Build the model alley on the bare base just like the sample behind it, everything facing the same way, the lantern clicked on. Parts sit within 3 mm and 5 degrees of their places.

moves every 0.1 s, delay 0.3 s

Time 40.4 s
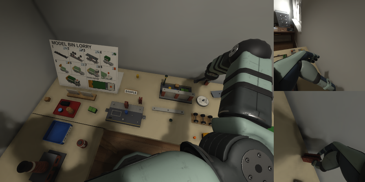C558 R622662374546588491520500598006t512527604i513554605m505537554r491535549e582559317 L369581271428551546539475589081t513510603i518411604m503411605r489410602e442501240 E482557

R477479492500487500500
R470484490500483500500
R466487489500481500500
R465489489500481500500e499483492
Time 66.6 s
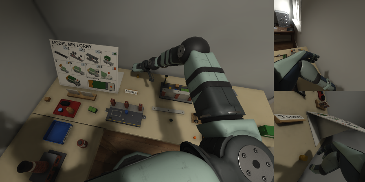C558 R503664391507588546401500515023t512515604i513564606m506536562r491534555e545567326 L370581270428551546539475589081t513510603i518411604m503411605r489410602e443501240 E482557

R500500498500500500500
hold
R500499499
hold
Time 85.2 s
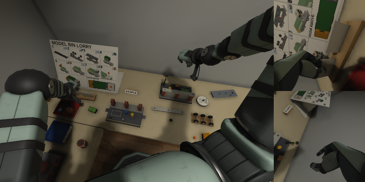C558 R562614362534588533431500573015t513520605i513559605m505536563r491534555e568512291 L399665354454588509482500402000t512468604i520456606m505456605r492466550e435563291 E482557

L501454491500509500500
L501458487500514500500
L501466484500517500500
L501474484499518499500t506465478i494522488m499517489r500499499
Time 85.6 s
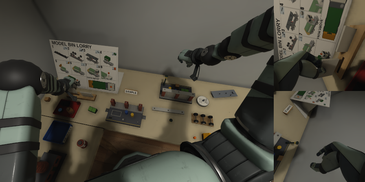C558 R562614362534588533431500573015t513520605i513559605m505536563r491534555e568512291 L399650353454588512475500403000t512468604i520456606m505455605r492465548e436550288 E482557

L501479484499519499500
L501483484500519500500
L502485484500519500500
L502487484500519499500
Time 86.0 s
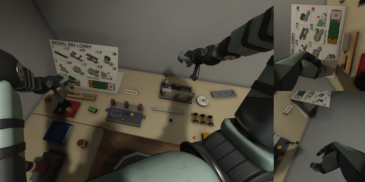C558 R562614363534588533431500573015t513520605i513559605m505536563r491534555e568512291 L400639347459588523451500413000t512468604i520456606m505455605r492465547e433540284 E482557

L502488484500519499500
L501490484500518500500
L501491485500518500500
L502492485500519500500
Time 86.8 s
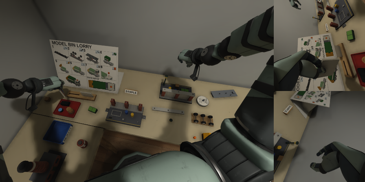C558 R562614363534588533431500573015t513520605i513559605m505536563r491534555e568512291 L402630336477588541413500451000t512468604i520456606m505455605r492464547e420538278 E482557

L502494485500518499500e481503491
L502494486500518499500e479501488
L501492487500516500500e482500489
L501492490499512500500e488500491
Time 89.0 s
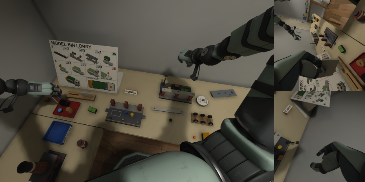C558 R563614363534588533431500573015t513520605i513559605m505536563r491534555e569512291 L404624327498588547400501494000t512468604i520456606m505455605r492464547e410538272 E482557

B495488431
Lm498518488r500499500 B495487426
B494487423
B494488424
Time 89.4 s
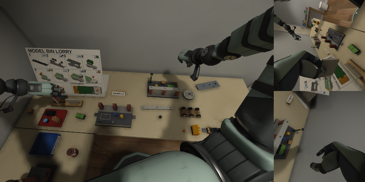C558 R562614362534588533431500573015t513520605i513559605m505536563r491534555e566512293 L404624326498588547400501494000t512468604i520456606m505455605r492464547e407538269 E482557

B495488429
B496489438
B497491449
B497494461
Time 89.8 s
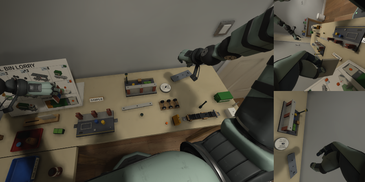C558 R562614362534588533431499573015t513520605i513559605m505536563r491534555e566512292 L404624326498588547400501494000t512468604i520456606m506455605r492463547e407538269 E482557

B498496476
hold
hold
hold
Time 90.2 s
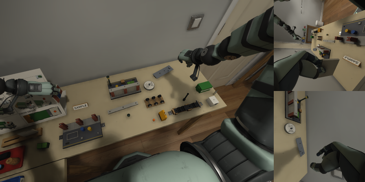C558 R562615362533588533431499573015t513520605i513559605m505536563r491534555e567512291 L404624326498588547400500494000t512468604i520456606m506455605r492463547e409538271 E482557

hold
hold
L502499499
hold
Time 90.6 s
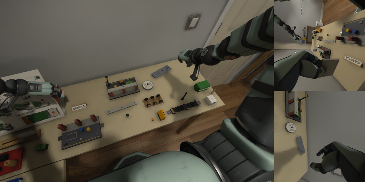C558 R562614363534588533431500573015t513520605i513559605m505536563r491534555e569512291 L404624327498588547400501494000t512468604i520456606m506455605r492463547e410538272 E482557

hold
hold
L500490498e497495495
L501482498500502500500e496488488
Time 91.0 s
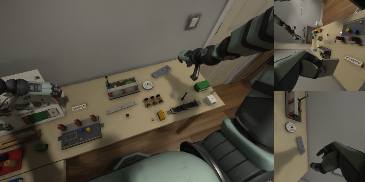C558 R562614363534588533431500573015t513520605i513559605m505536563r491534555e568512291 L404624327498588547400501494000t512468604i520456606m506455605r492463547e409538272 E482557

L503481495500506500500e492490487
L504488491500510500500e491497490
L505494489500515500500e489503493
L506497488500518500500e488506494
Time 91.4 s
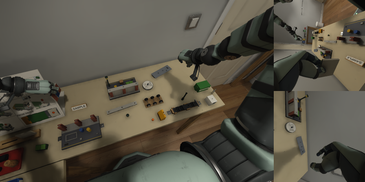C558 R562614362534588533431500573015t513520605i513559605m505536563r491534555e568512291 L405619326500588547400501498000t512468604i520456606m506455605r492463547e408534268 E482557

L507499487500520499500e488509495
L507501486500520499500e488510496
L507503486500520500500e491511500
L507503486500520500500t507465478m498518487e493511501
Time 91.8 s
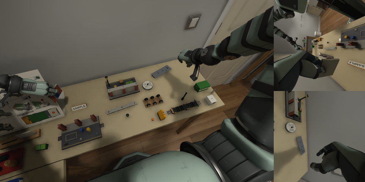C558 R562614363534588533431500573015t513520605i513559605m505536563r491534555e568512291 L407617322511588546402501522000t512468604i520456606m506455605r492463547e404535265 E482557

L508504486500520500500e494511502
L508505487500520500500e495511503
L508507487499520500500e496511504
L508508487499520500500e498511506
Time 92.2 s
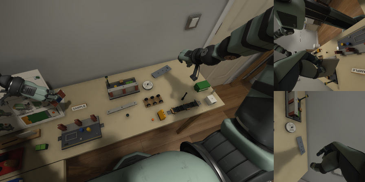C558 R562614363534588533431500573015t513520605i513559605m505536563r491534555e568512291 L410619316524588541413501549000t513468604i520456606m505456604r492463547e401538265 E482557

L507509487500520500500
L508510487500520500500
L508512487500520500500e505509511
L508515487500520500500e507508512
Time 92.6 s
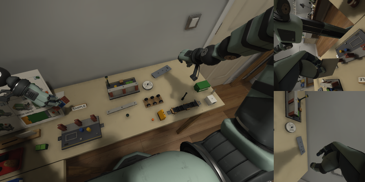C558 R562614363534588533431500573015t513520605i513559605m505536563r491534555e568512291 L414623310536588531433501574000t513468604i520456606m505456604r492463547e401542267 E482557

L508519486500520500500e511511517
L507523487499519500500
L506529489500516500500
L505532492500512500500
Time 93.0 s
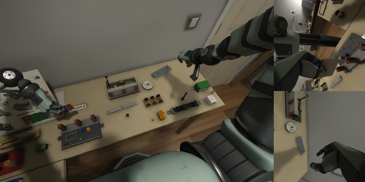C558 R562614363534588533431500573015t513520605i513559605m505536563r491534555e568512291 L417630305543588519456502590000t513468604i520456606m505456604r492463547e405545273 E482557

L503527494500507500500
L501518497
L500509498
L500503498
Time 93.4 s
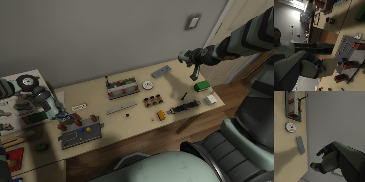C558 R562615362534588533431500573015t513520605i513559605m505536563r491534555e568512291 L419641302546588512470502595000t513468604i520456606m505456604r492463547e411553280 E482557

L500500498
hold
L500500499
hold
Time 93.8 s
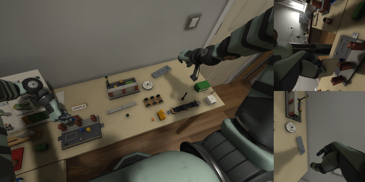C558 R562614362534588533431499573015t513520605i513559605m505536563r491534555e568512291 L419643302546588512470502595000t513468604i520456606m505456604r492463547e411555281 E482557

hold
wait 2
L511496501
L521494505
L526496507
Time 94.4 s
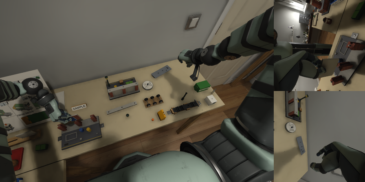C558 R562614362534588533431500573015t513520605i513559605m505536563r491534555e568512291 L419643302546588512470502595000t513468604i520456606m505456604r492463547e411555281 E482557

L523501506
L514507503
L505510499
L500508498
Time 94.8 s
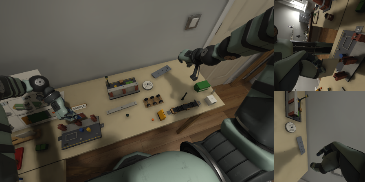C558 R562614362534588533431499573015t513520605i513559605m505536563r491534555e568512291 L428643306546588512470502595000t513468604i520456606m505456604r492463547e416554283 E482557

L499504498t506465479m499517488
hold
L500500498
hold
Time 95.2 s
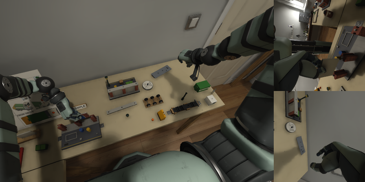C558 R562614362534588533431500573015t513520605i513559605m505536563r491534555e568512291 L429646306546588512470502595000t513468604i520456606m505456604r492463547e417556284 E482557

hold
hold
hold
hold
hold
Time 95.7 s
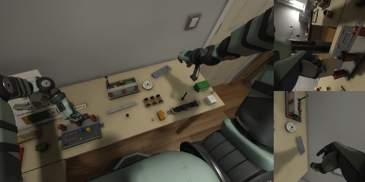C558 R562614362534588533431500573015t513520605i513559605m505536563r491534555e568512291 L429646306546588512470502595000t513468604i520456606m505456604r492463547e417556284 E482557

L500500498
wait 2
L500499498
hold
L500500499500501498500
L499501500499501496500
L498503500498501496500
L498503500499501497500
L499502499
L500501498
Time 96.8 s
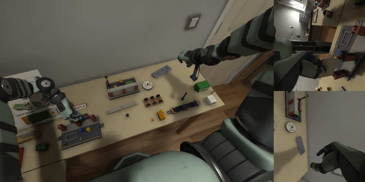C558 R562614362534588533431500573015t513520605i513559605m505536563r491534555e568512291 L428647306549586511471505596000t513468604i520456606m505456604r492463547e413560283 E482557

hold
L501500499
L501500499
hold
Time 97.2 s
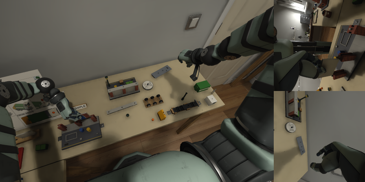C558 R562614362534588533431500573015t513520605i513559605m505536563r491534555e568512291 L428647306550586510472505596000t513468604i520456606m505456604r492463547e412561282 E482557

L500500498
Lt505465479i493523488m499517489
hold
hold
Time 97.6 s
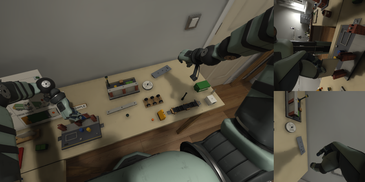C558 R562614362534588533431500573015t513520605i513559605m505536563r491534555e568512291 L428648306550586510472505596000t513468604i520456606m505456604r492463547e412562282 E482557

hold
hold
L500500498
L500502498499500500500
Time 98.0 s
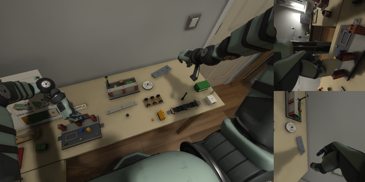C558 R562614362534588533431500573015t513520605i513559605m505536563r491534555e568512291 L428648306550586510472505596000t512468604i521456606m505455605r492463547e412562282 E482557

L500502498
L499502498
hold
L500499498
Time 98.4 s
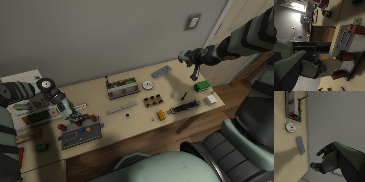C558 R562614362534588533431500573015t513520605i513559605m505536563r491534555e568512291 L428648306550586509472506596000t512468604i521457606m505455605r492463547e411563282 E482557

L499500498
L499500498
hold
hold
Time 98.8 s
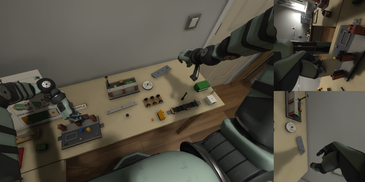C558 R562614363534588533431500573015t513520605i513559605m505536563r491534555e568512291 L428648306550586509472506596000t512468604i521457606m505455605r492463547e411563282 E482557

hold
hold
L499498498
L499496498
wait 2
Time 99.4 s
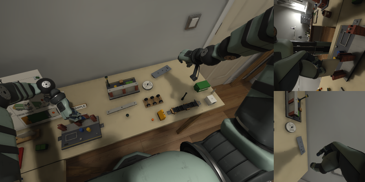C558 R562614363534588533431500573015t513520605i513559605m505536563r491534555e568512291 L427648306550586509472506596000t512468604i521457606m505455605r492463547e411563282 E482557

L501500498
hold
hold
hold
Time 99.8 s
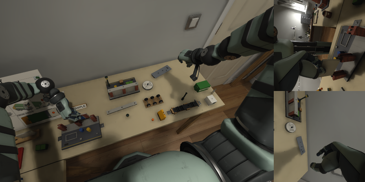C558 R562614362534588533431500573015t513520605i513559605m505536563r491534555e568512291 L427648306550586509472506596000t512468604i521457606m505455605r492463547e411562282 E482557

L501499499500498499500
L501499499499497498500
L501498499498496498500
L501498499498496498500
Lt507465479i493523487m498518488
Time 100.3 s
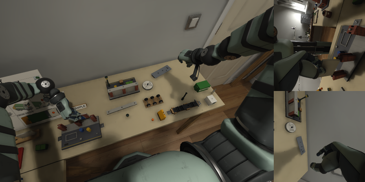C558 R562614362534588533431500573015t513520605i513559605m505536563r491534555e568512291 L428648306551585510470507595000t512468604i521457606m505455605r492463547e409563281 E482557

L502500498
hold
L501500498
hold
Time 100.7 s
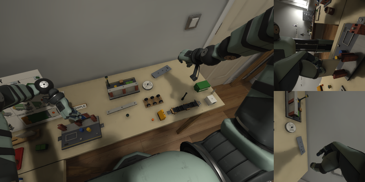C558 R562614362534588533431500573015t513520605i513559605m505536563r491534555e568512291 L428647307552585510466509594000t512468604i520457606m505455605r492463547e408564280 E482557

L500500498
hold
hold
hold
hold
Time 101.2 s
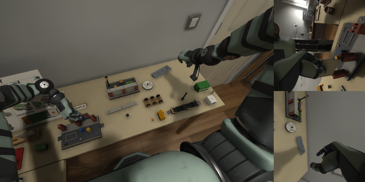C558 R562614362534588533431500573015t513520605i513559605m505536563r491534555e568512291 L428648306552585510467509594000t512468604i520457606m506455605r492463547e408564280 E482557

L500500498500501501500
L499501498
L500502499
L500502498
L499501498
L499501498500500501500
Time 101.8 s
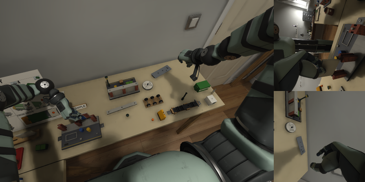C558 R562614362534588533431500573015t513520605i513559605m505536563r491534555e568512291 L428648306552585510467509594000t512468604i520457606m506455605r492463547e408564280 E482557

L500501498500500502500
L502502499499500503500
L503502499499500504500
L502503499
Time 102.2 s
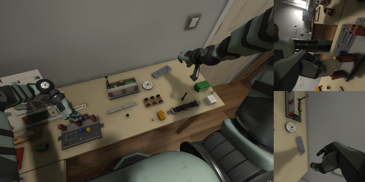C558 R562614362534588533431500573015t513520605i513559605m505536563r491534555e568512291 L427649306551586510467509594000t512468604i520457606m506455605r492463547e409565281 E482557

L502502499
L501502498
hold
hold
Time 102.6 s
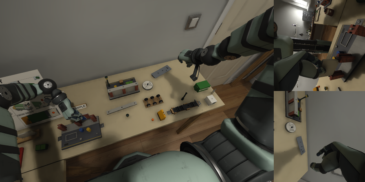C558 R562614362534588533431500573015t513520605i513559605m505536563r491534555e568512291 L428650307548588509467509594000t512468604i520457606m506455605r492463547e411564282 E482557

hold
L500507498
L500515498
L501519498
L501518499500500501500
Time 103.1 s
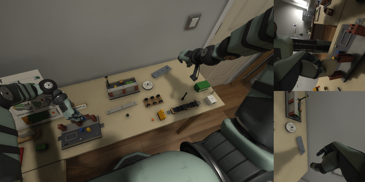C558 R562614362534588533431500573015t513520605i513559605m505536563r491534555e568512291 L428652307548588509467509594000t512468604i520457606m506455605r492463547e411565282 E482557

L501518499
L501517498
L500513498
L500507498
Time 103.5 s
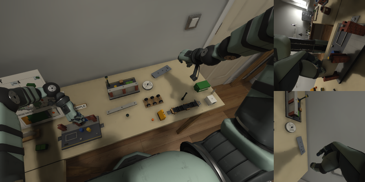C558 R562614362534588533431500573015t513520605i513559605m505536563r491534555e568512291 L428659306547588508467509594000t512468604i520457606m506455605r492463547e411572283 E482557

L500503498
hold
hold
Lt504481492i497512495m499510495
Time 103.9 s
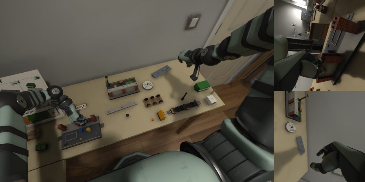C558 R562614362534588533431500573015t513520605i513559605m505536563r491534555e568512291 L428663306547588509467509594000t512468604i520457606m506455605r492463547e411576283 E482557

L500499499t499500500i500501500m500501500
Lt500501500i500499500m500499500
hold
Li499499500m499499500
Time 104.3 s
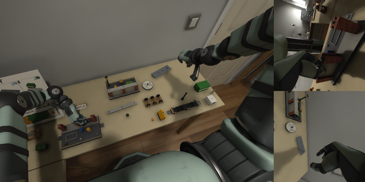C558 R562614363534588533431499573015t513520605i513559605m505536563r491534555e568512291 L428663307547588509467509594000t512469604i520457606m506455605r492463547e411576283 E482557

Lt500500499i499499500m500499500
Lt500504500i499495500m500495500
Lt500507500i500489499m500492500r500501504
Lt500505500i500492499r500503505
